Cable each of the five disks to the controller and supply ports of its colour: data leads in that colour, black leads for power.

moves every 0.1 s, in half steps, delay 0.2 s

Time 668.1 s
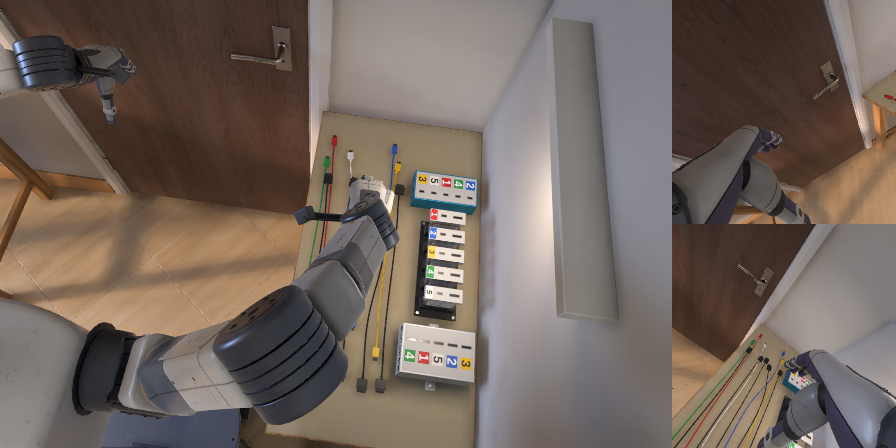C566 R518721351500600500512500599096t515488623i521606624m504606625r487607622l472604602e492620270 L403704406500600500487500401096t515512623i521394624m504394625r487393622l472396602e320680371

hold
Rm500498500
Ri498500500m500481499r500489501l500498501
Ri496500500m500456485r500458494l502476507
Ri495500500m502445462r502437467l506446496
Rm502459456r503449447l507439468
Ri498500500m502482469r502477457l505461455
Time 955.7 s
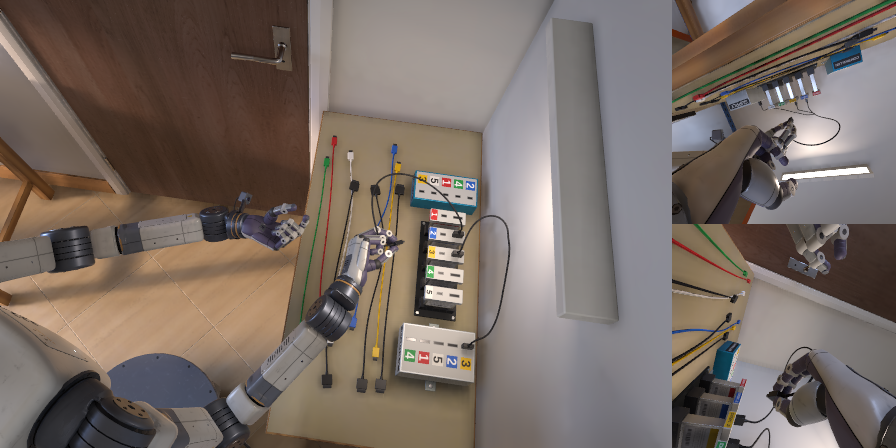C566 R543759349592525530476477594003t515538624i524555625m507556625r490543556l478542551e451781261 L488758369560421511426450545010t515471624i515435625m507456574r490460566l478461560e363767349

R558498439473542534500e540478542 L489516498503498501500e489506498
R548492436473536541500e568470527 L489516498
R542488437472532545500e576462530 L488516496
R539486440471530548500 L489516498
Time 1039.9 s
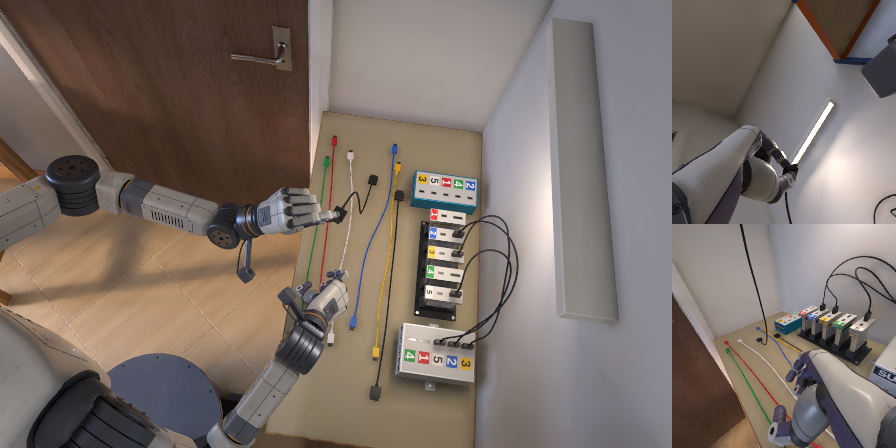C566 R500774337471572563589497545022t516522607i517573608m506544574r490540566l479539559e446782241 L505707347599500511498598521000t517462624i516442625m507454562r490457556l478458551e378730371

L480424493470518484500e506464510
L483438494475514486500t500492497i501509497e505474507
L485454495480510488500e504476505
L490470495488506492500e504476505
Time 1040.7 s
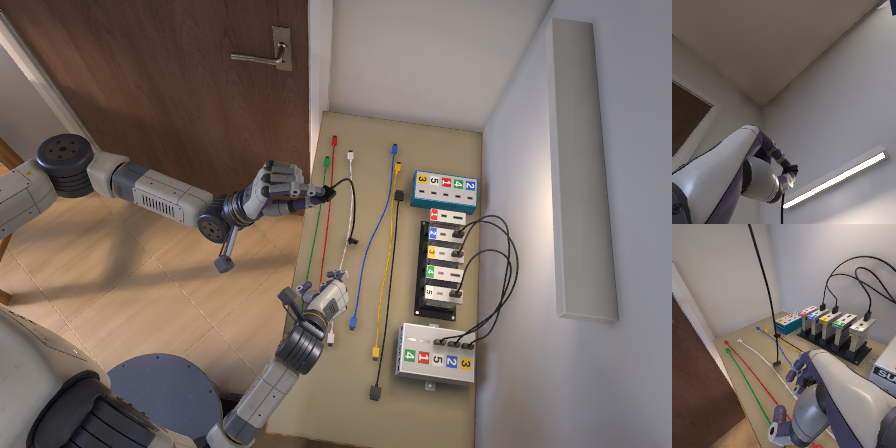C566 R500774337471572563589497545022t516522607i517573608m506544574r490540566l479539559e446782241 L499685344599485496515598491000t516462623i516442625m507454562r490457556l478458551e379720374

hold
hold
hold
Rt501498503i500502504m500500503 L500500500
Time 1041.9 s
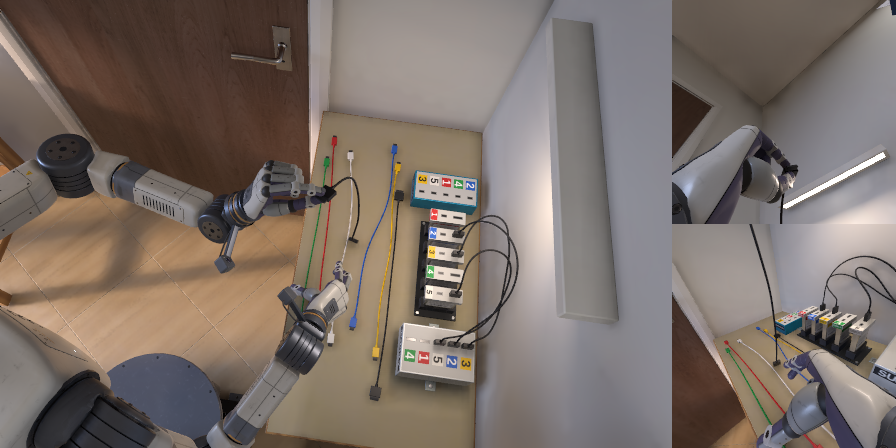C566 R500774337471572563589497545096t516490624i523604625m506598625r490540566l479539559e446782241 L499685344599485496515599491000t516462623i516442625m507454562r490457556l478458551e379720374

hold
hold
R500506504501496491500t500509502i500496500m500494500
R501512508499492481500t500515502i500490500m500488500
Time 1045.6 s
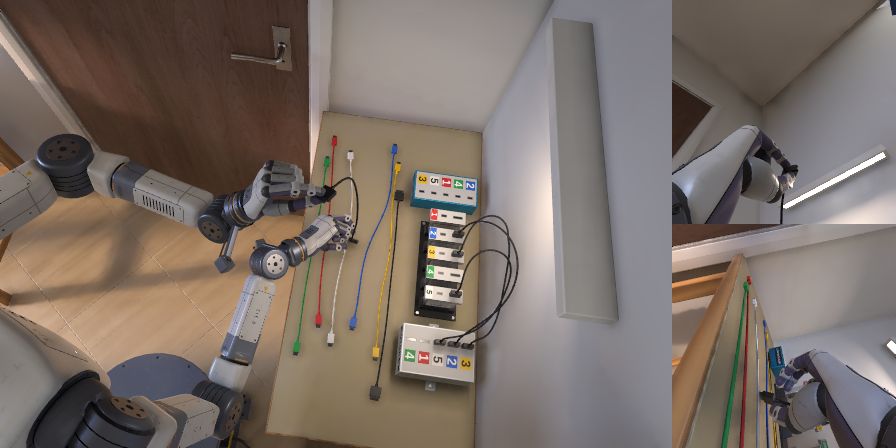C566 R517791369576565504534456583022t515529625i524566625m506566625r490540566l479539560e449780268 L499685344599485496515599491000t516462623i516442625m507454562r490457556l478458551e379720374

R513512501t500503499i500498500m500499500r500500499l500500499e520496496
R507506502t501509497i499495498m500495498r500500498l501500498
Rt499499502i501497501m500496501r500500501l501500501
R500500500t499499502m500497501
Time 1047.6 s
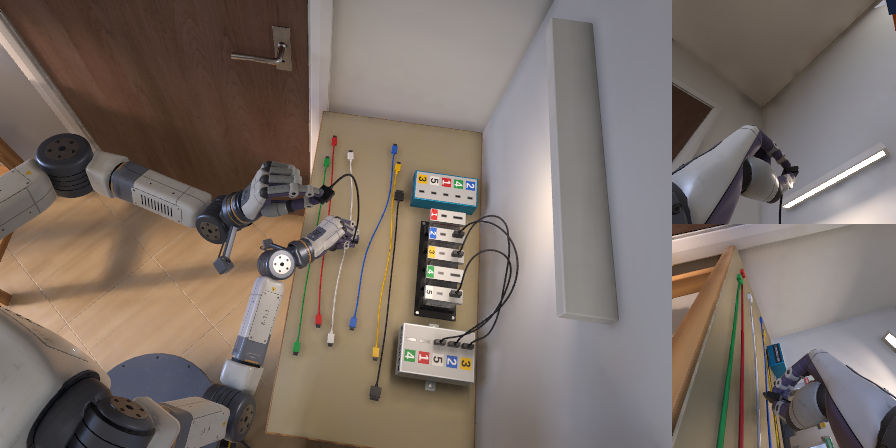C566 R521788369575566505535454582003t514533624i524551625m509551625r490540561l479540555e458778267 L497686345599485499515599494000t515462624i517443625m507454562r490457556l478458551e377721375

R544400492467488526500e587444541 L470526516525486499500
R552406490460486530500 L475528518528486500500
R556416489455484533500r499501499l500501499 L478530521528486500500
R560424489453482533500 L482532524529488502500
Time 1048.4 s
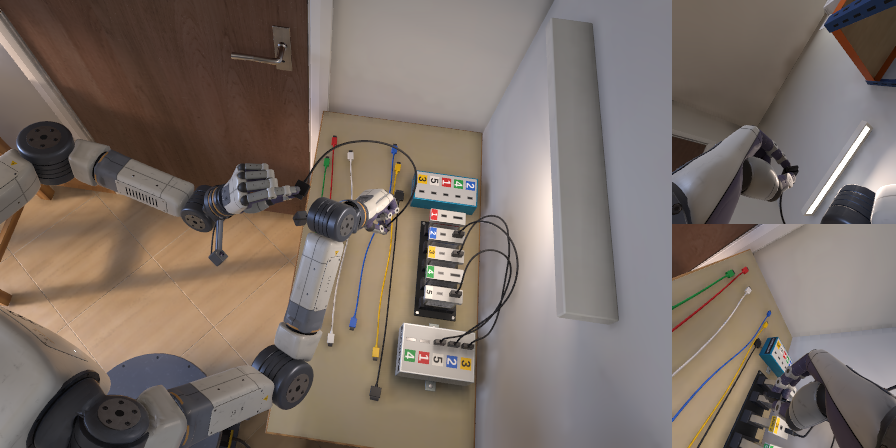C566 R539755364550584479524510597003t514533624i525551625m508551625r490542557l478541552e488749286 L488697353598483510513594531000t516462624i516443625m507454562r490457556l478458551e366720382

R540490532534488467500 L503530531531494503500e495472508
R526514533544492459500 L506530532531494503500e502470506
R526520533548494458500i496483493m503488493 L507528534531494503500
R543526533547494460500 L511530534530496505500
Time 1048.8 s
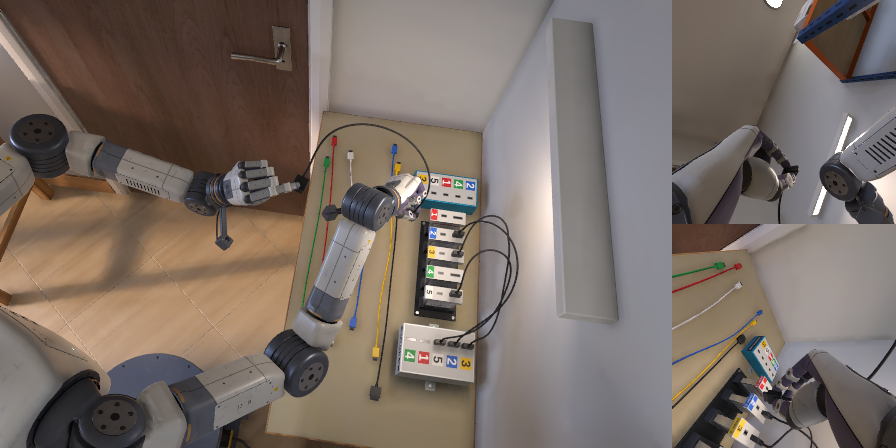C566 R551748370563578493514497599001t514535624i523553626m502550625r490542556l478542551e489750283 L488703359598481511510585552000t516462624i516443625m507454562r490457556l478458551e365715383

R562530527544494464500 L514530535530496505500
R589534513532496472500 L516528537530496505500
R601538501518498485500 L516526535527496504500
R596540493 L514522531523496504500
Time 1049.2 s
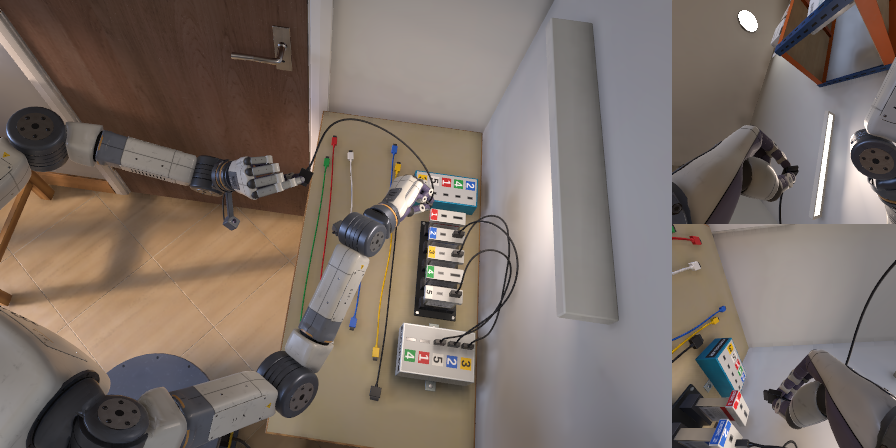C566 R562753377580557516506466594001t515535624i516553626m504549625r490542556l478542551e486756278 L490709366598481511506572569000t516462624i516443625m507454562r490457556l478458551e367711383

R574544491 L511520524519498504500
R545542493 L509512518514498503500
R520536496t502524491i503484494m501489494 L505508513510500503500
R506522498t502520493i504486495m501492495 L503504507504500500500
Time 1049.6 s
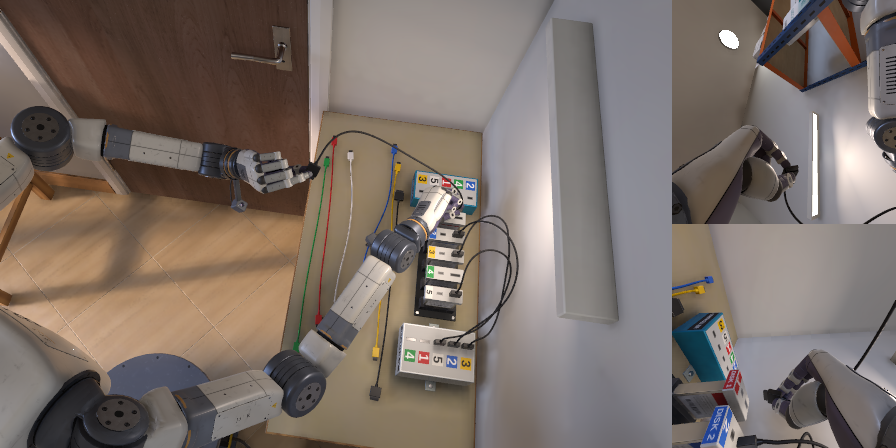C566 R579761376583553519504461592001t515535624i517553626m504549625r490542556l478542551e491750279 L493714371598482510503561580000t516462624i516443625m507454562r490457556l478458551e370709382

L501502502
R500500500m502491495r500501500
Rt501521492
hold
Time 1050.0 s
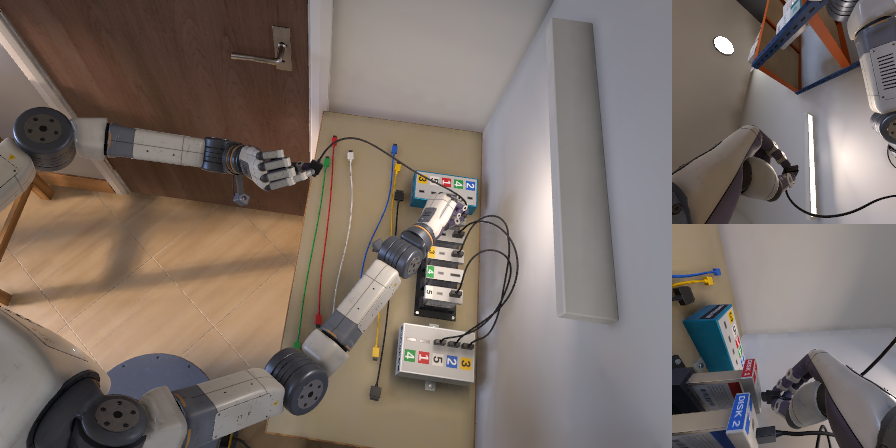C566 R581764375583553519504461592002t516534624i524551626m505551626r490542556l478542551e491750279 L494714373598482509503558581000t516462624i516443625m507454562r490457556l478458551e371709381

Rt501523492i496487495m498488494
hold
Rt501524491
Rt502523492
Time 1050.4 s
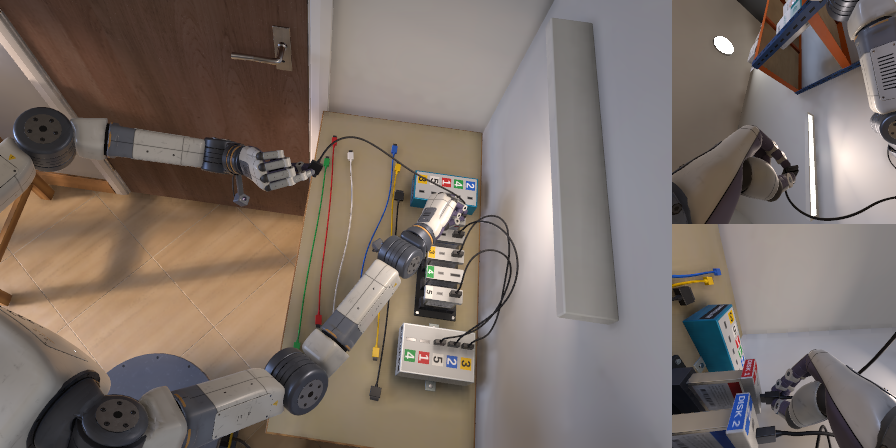C566 R581764375583553519504461592002t516534625i525550626m509551626r490543556l478542551e491750279 L494714373598482509503558581000t516462624i516443625m507454562r490457556l478458551e371709381

hold
hold
R501496502500504500500
R500494504501510502500
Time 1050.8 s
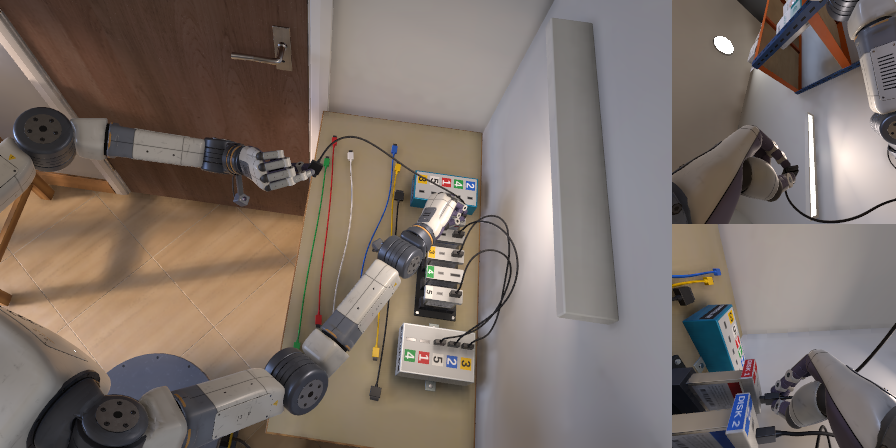C566 R581764376583553519504461592002t515533625i526549625m509551626r490543556l478542551e491750279 L494714373598482509503558581000t516462624i516443625m507454562r490457556l478458551e371709381

R499492509499514503500
R499496509499516503500
R500498506499514503500
R499500503499510503500
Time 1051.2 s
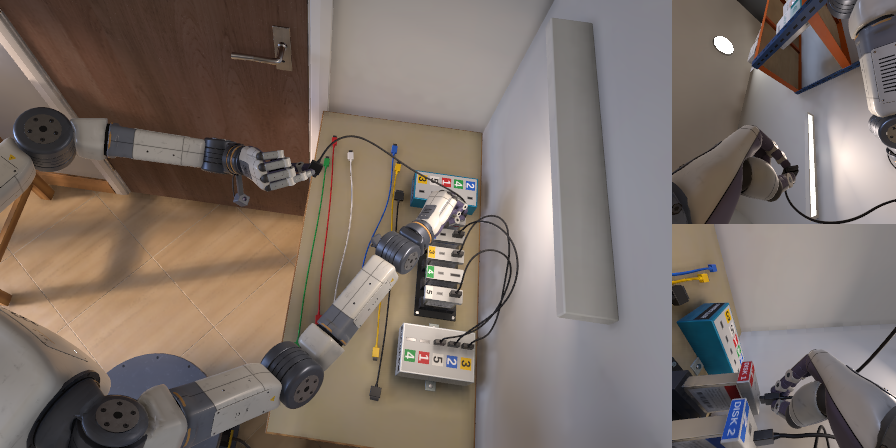C566 R581763376583554513510461592002t515533625i526549625m509551626r490543556l478542551e486751286 L494714373598482509503558581000t516462624i516443625m507454562r490457556l478458551e371709381

R499500503500506500500 Lt503491496
R500500500
hold
hold
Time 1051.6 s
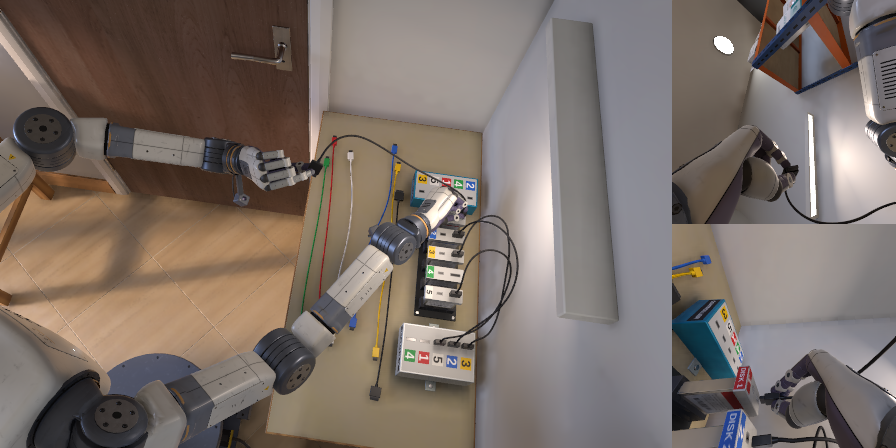C566 R581763377583555508516462591002t515533625i526549625m509551626r490543556l478542551e484752289 L494714373598482509503558581000t516462624i516442625m507454562r490457556l478458551e371709381

Lt501492497
hold
hold
hold
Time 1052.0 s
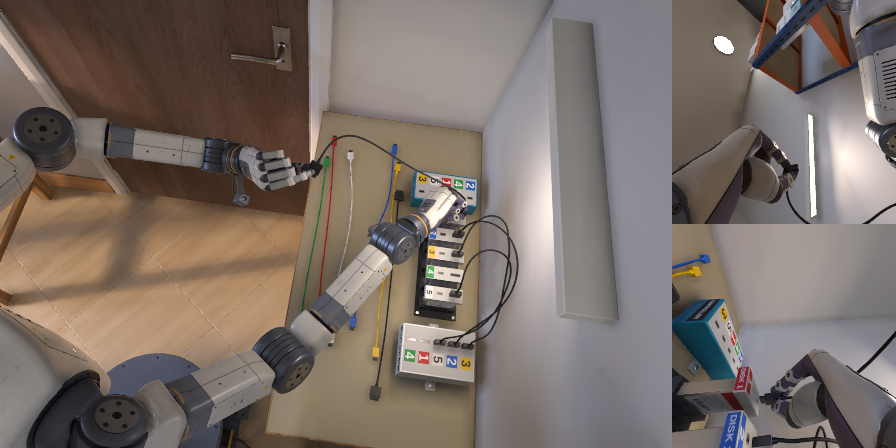C566 R581763377583555508516462591002t515533625i526549625m509551626r490543556l478542551e484752289 L494714373598482509503558581000t517462623i516443625m507454562r490457556l478458551e371709381

R500500500500502500500
R500502500
R499502503500502500500
R500504500
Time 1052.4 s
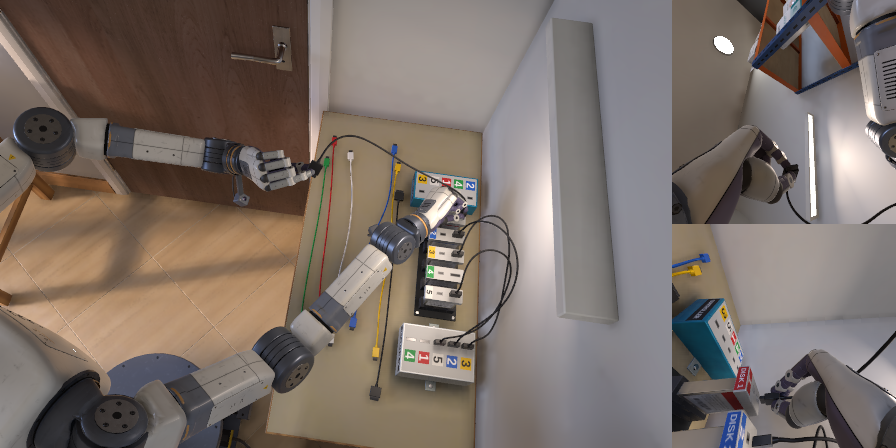C566 R581763377583555507517462591002t515533625i526549625m509551626r490543556l478542551e483752290 L494714373598482509503558581000t517462623i516443625m507454562r490457556l478458551e371709381

R500504500 Lt500491498
R500506500
R500506500
R500510500
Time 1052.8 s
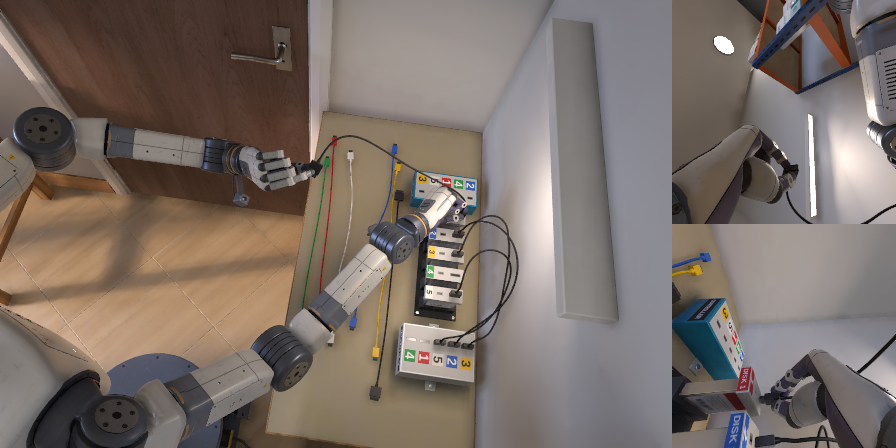C566 R581764377584555507518462591002t515533625i526549625m509551626r490543556l478542551e483752290 L494714373598482509503558581000t516462624i516443625m507454562r490457556l478458551e371709381

R500512500
R500514500t502525491i495488495m496487493
R502514499t503527490i494487495m496486493
Rt503530488i493486494m496485492
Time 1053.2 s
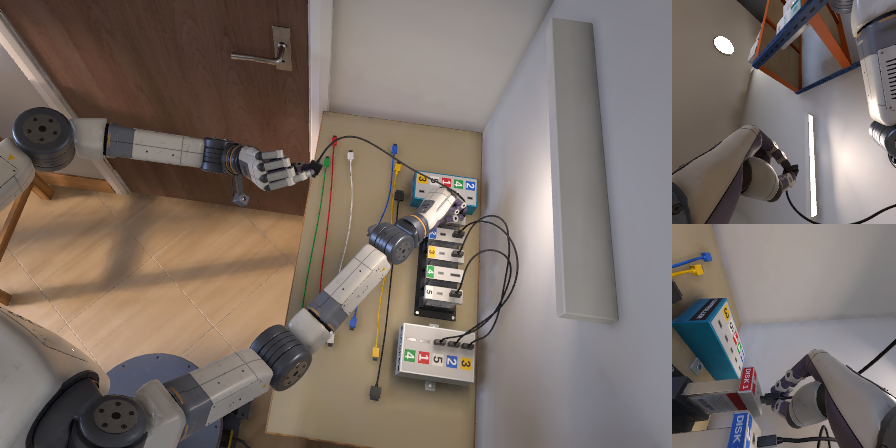C566 R581765377584554507517461591001t515534625i526549625m509551626r490543556l478542551e483752290 L493714373598482509503558581000t516462624i516442625m507454562r490457556l478458551e371709381

Rt503531487m496484491
Ri494485493
R501510497i492487494m498483490
hold
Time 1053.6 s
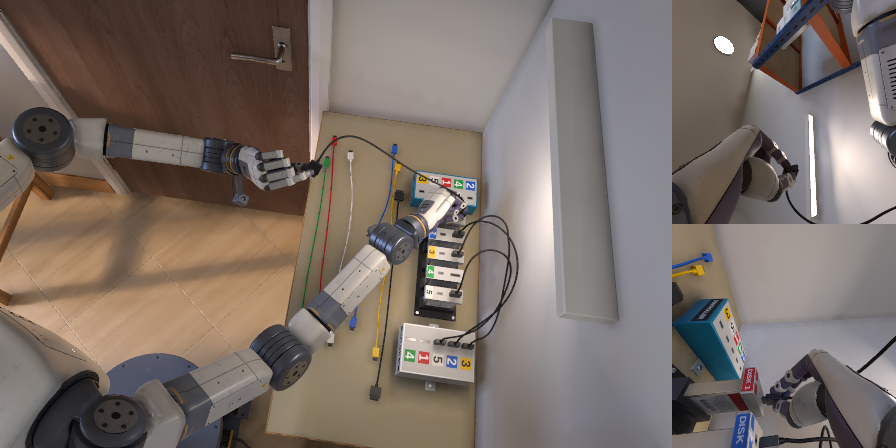C566 R581765377584554507517461590000t513534625i526548625m506551627r490543556l478542551e483752290 L493714373598482509503558581000t516462624i516442625m507454562r490457556l478458551e371709381

hold
hold
hold
hold
hold
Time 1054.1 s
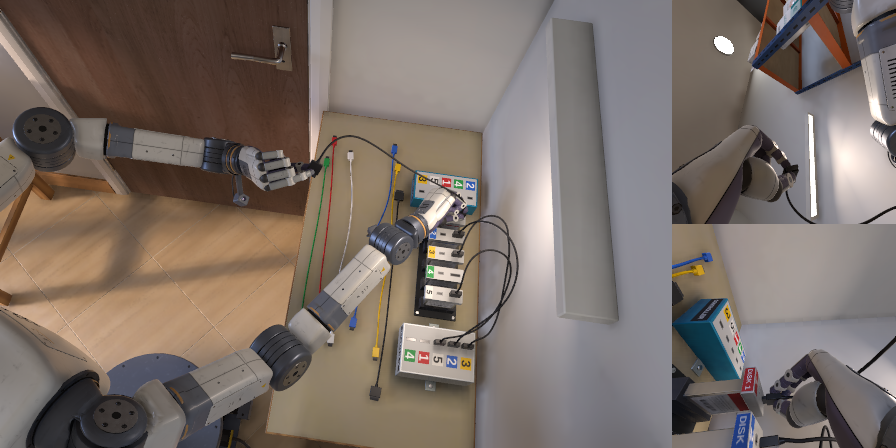C566 R581765377584554507517461590000t513535624i527549625m507552627r490543556l478542551e483752290 L494714373598482509503558581000t516462624i516442625m507454562r490457556l478458551e371709381

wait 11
R500512496t506535484i491484492m497480488
Rt506537482i491483491m497479487
R500514496
R502524495i491481491
R502534493i492480490
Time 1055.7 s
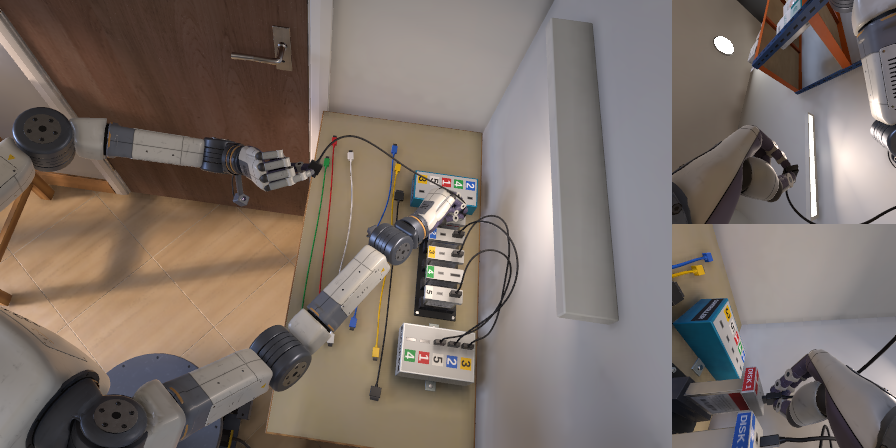C566 R581765377584554507517461590000t513536624i525550626m507552628r490543556l478542551e483752290 L494714373598482509503558581000t516462624i516442625m507454562r490457556l478458551e371709381

R503548490
R505560490
R505568490
R506570487
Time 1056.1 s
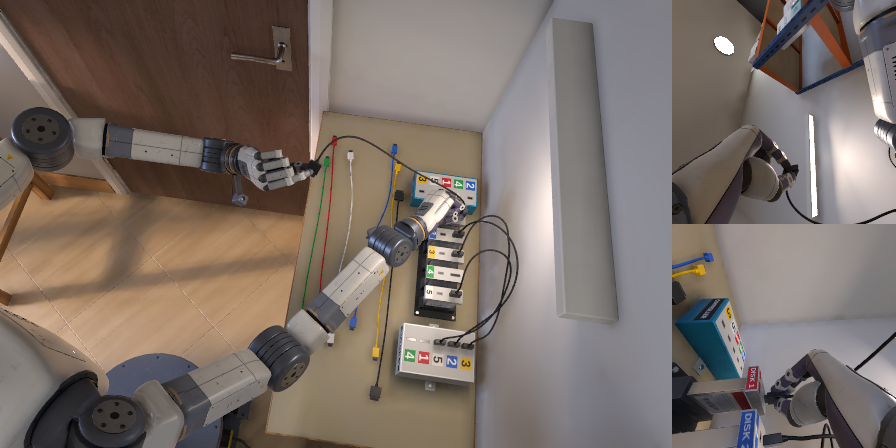C566 R581766376585552508516459590000t512538624i526551626m507553628r490543556l478542551e482753290 L493714373598482509503558581000t516462624i516442625m507454562r490457556l478458551e371709381

R508570488
R508570488
hold
R509566490 L513508506501500502500
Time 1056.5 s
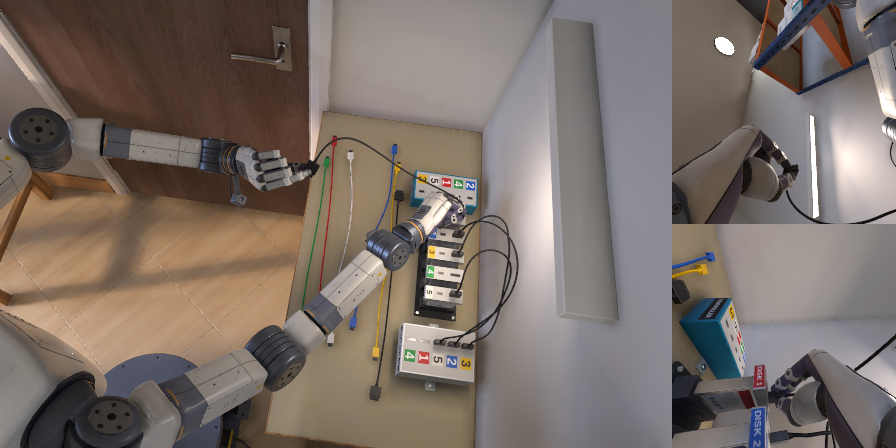C566 R580768376586551510515458589000t512539623i526552626m506555628r490543556l478542551e481753291 L492713372598481509503558581000t516462624i516442625m507454562r490457556l478458551e371709381

R508550493
R507532497 L512506504
R506520500 Lt500491497
R504510500
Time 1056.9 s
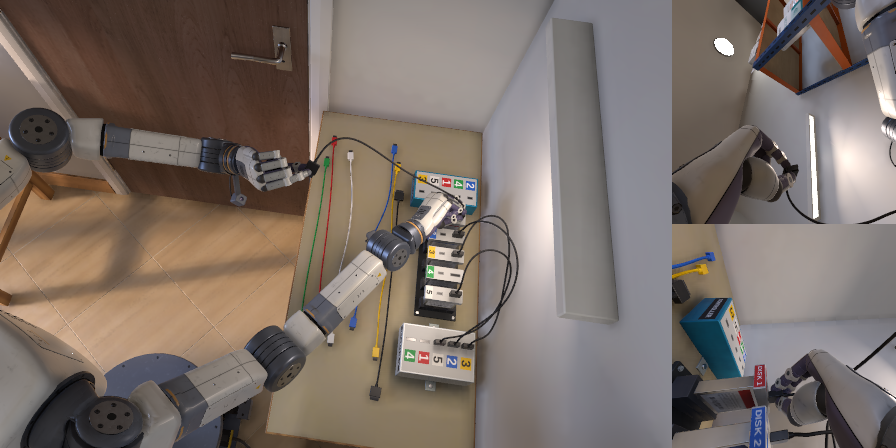C566 R580768376585551509516458590000t512539623i526552626m506555628r490543556l478542551e481754290 L492714372598482509503558582000t516462624i516442625m507454562r490457556l478458551e371709382

R504506499
R504504499
R504504499
hold
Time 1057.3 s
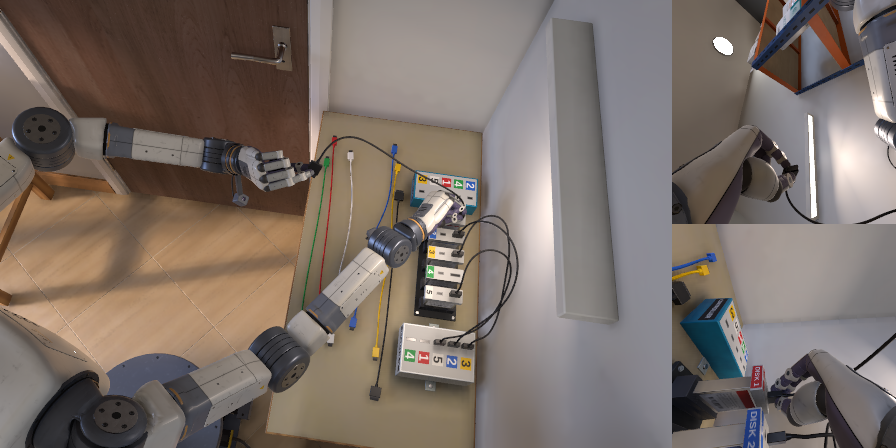C566 R581767376584554508517461590000t513539624i526552626m507554628r490543556l478542551e482753290 L494714373598482509503558582000t516462624i516442625m507454562r490457556l478458551e371709382

hold
hold
hold
R502500499t506532485i491480491m497477487 Lt501490496i501510496
R502498499500500500500t506530485i492481491m497478487 Lt501489496
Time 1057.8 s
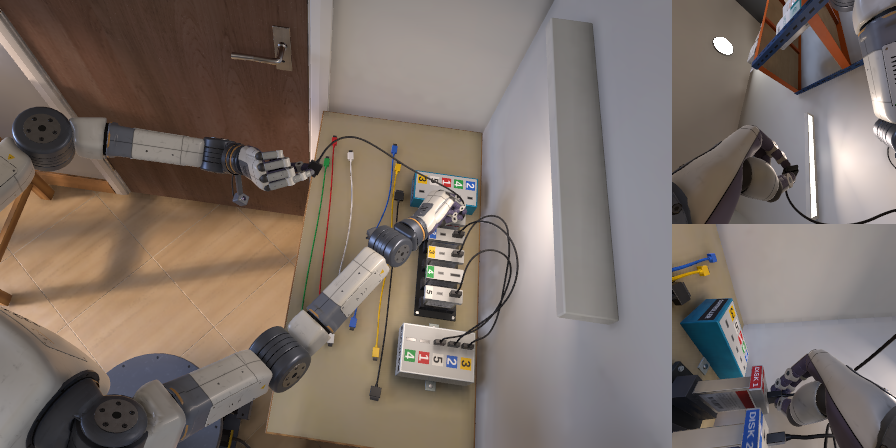C566 R581767376584554507517461590000t513539624i526552626m507554628r490543556l478542551e482753290 L493714373598482509503558582000t516462624i516442625m507454562r490457556l478458551e371709382

R502500499t506530487i492481492m497478488
R501502497t506530487i492482492m497479488
Rt505521491i496489495m498487491r500499502l500499501
Rt503505497i499502499m499502496r500499503l500499503
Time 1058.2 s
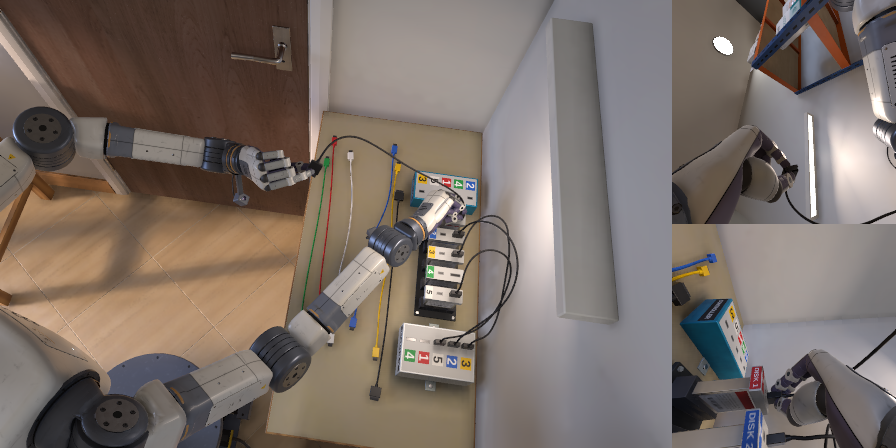C566 R581767377584554508517461590000t512537624i525551626m507553628r490543556l478542551e482753290 L494714373598482509503558582000t516462624i516442625m507454562r490457556l478458551e371709382

Rt503494500i500513501m500511497r500498508l501498507
Rt503492500i498509498m502512498r500498507l501499504
Rt503490501i499514498m501511499
Rt501495500i499506499m500504500r500500502l500500502
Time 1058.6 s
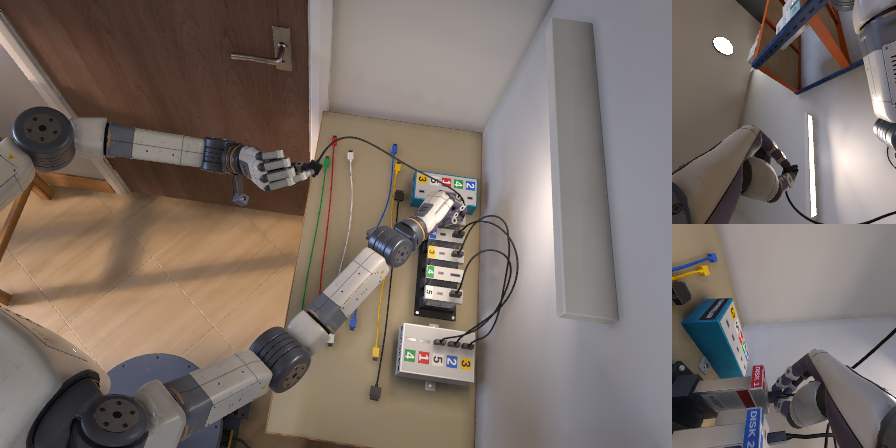C566 R581767376584554507517461590008t514535624i525558626m506559625r490541562l478540556e482753289 L494714373598482509503558582000t516462624i516442625m507454562r490457556l478458551e371709382

Ri500503501r500500502
R498500501t499501501m500498501
R482496498t499501500l500500501
R463490497m500499500
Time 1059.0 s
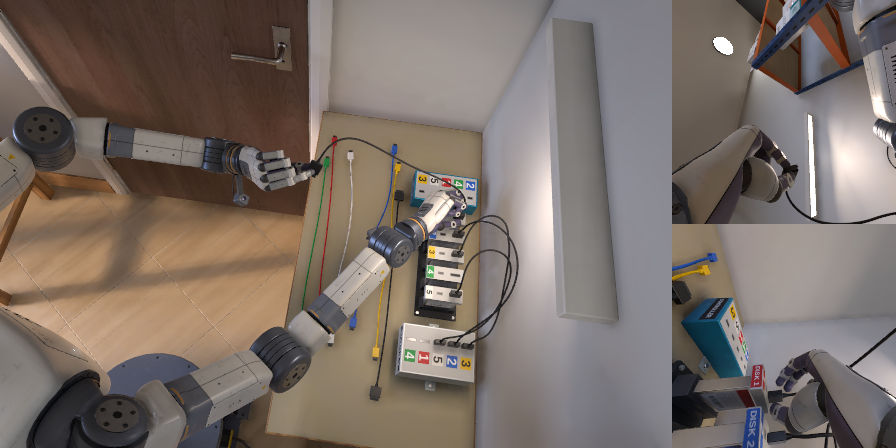C566 R581767376584554507517461591023t516528624i524566625m506566625r490540566l478540558e482753289 L494714373598482509503558582000t516462624i516442625m507454562r490457556l478458551e371709382

R441484491
R423478483 L501500502
R407478465e446562461 L500506504504498499500
R396478453498500501500e441564452 L501516508508494499500
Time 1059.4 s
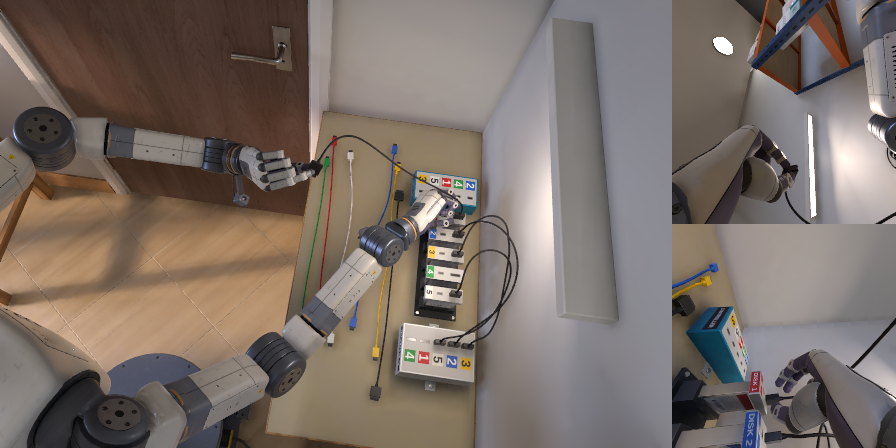C566 R572765375584554508517461590020t515529624i524565626m506565625r490540566l478540559e477761285 L494714373598482509503558582000t516462624i516442625m507454562r490457556l478458551e371709381

R391478450494500507500e450552453 L501532519517488500500
R388474460488498513500t500495500i500504499m500505500 L503546529528482500500
R392468486478496521500i500504499 L503560535538476498500e500520496
R395462511470490529500i500504500 L504568537545472495500e503522492
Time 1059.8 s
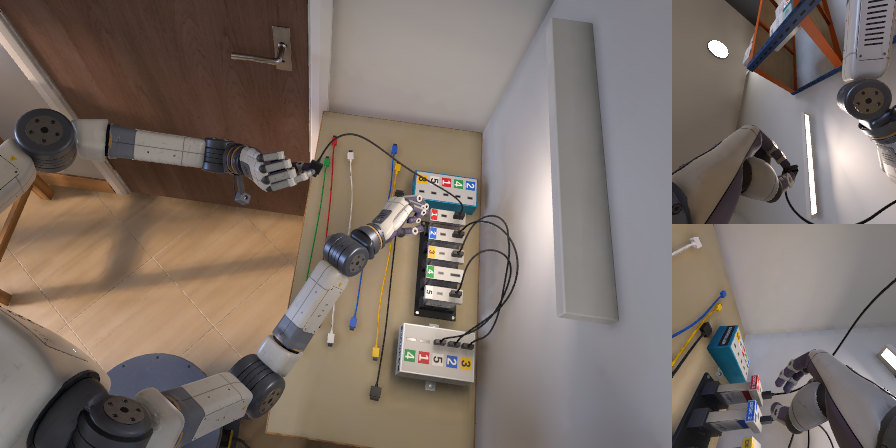C566 R551760367582557507518463591021t515529624i524565626m506565625r490540566l478540559e467771276 L494718375597481513499551586000t516462624i516442625m507454562r490457556l478458551e371711381

R401454526471482531500 L503564535548470492500
R404446524479472530500 L502558532552470490500
R413440513491462527500 L501552523552472490500
R419436506501454525500 L500546517553474488500
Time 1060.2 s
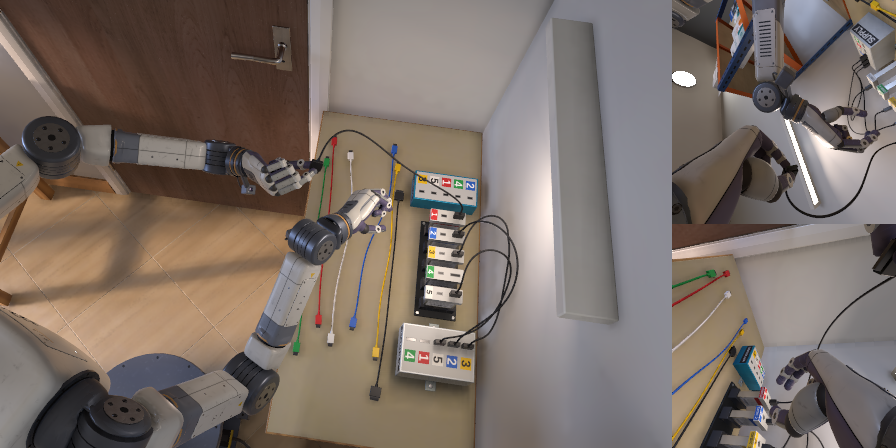C566 R530753368570571503514483597030t515525624i524570625m506569625r490540566l478540559e468768284 L494731383592470524482522596000t516462624i516442625m507454562r490457556l478458551e372717379

R431438499509450522500 L502538512553476486500
R437438497514448520500e514488509 L502534510553476486500e508524488
R442442495515446518500e512490508 L500526506554478485500
R444444494519446516500e510488509 L498522501554480483500
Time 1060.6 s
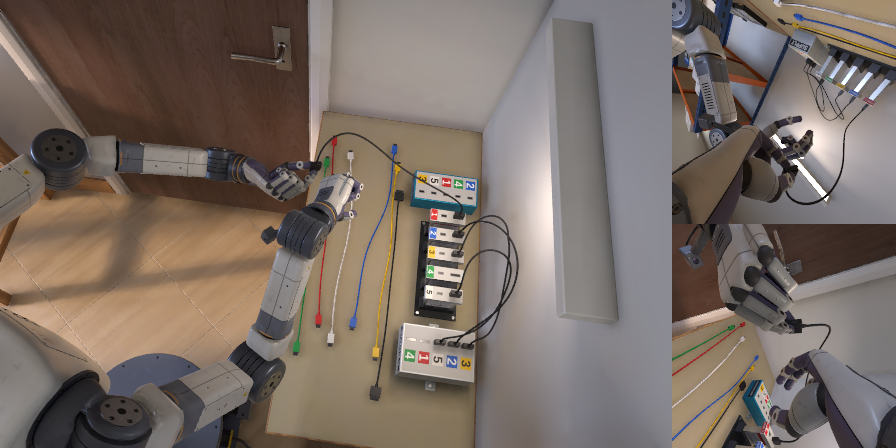C566 R513741370554581524486481597030t515524624i524570625m506569625r490540566l478540559e471765286 L494739386584452526466489593000t516462624i516442625m507454562r490457556l478458551e373723377

R447448497519448516500e508488510 L499516496554480483500
R451456502519450516500e506488515 L499512492551482482500
R459472511517454515500e500490517 L500506494545486484500
R467490521514462514500 L499504492538490487500
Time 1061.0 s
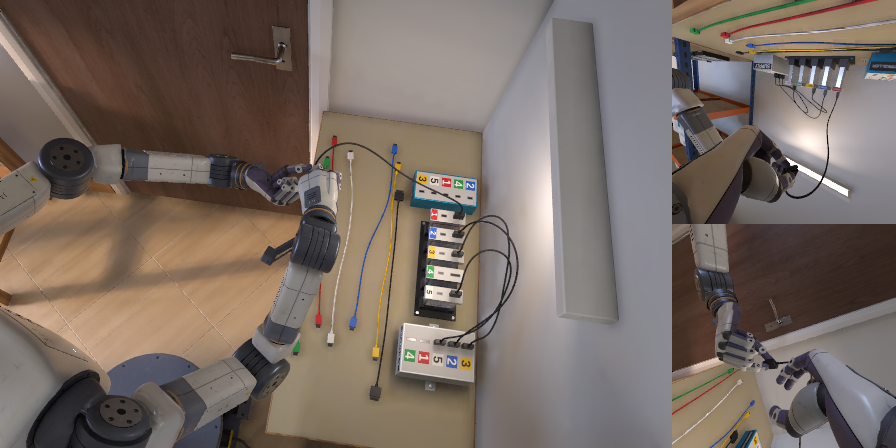C566 R501730370532581550456466583030t515524624i524570625m506569625r490540566l478540559e472763288 L494742386574435516450462578000t516462624i516442625m507454562r490457556l478458551e374727375

R480508527510476509500 L500500494529492491500
R490518525506488504500e499502496 L500500494521494492500
R498516516e505502492 L499500496511496496500
L499500498
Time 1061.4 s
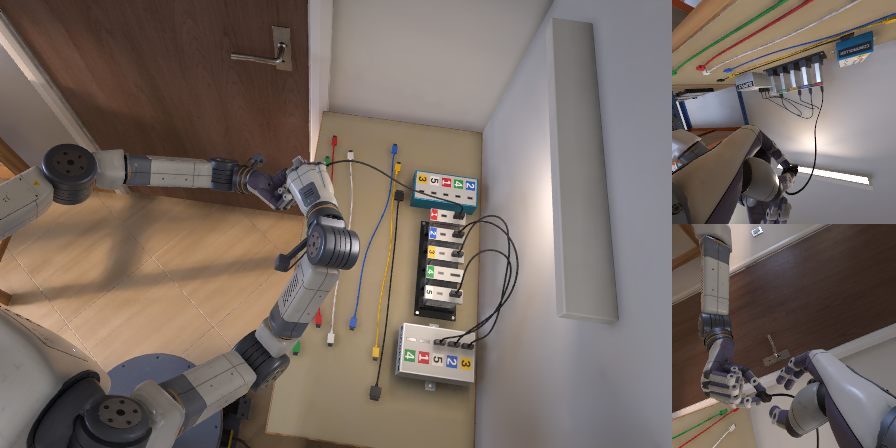C566 R495729375513577562441456568030t515524624i524570625m506569625r490540566l478540559e471762290 L493743384567426504441449563000t515462624i516442625m507454562r490457556l478458551e375729373

hold
hold
hold
R500510506
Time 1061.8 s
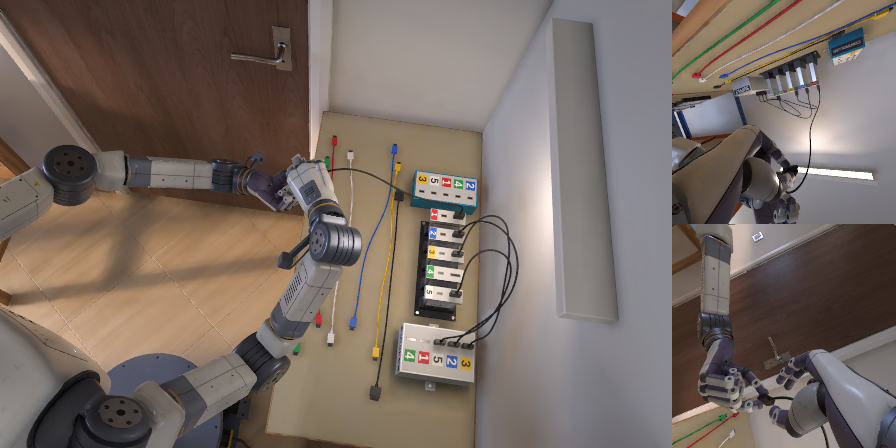C566 R495730376513577562441455567030t515524624i524570625m506569625r490540566l478540559e472762289 L493743384566425502440448561000t515462624i516442625m507454562r490457556l478458551e375729374

R499520513503500501500
R499528520
R500530522504500499500t500504500i500495500m500495500e496508491
R502526521e500506489
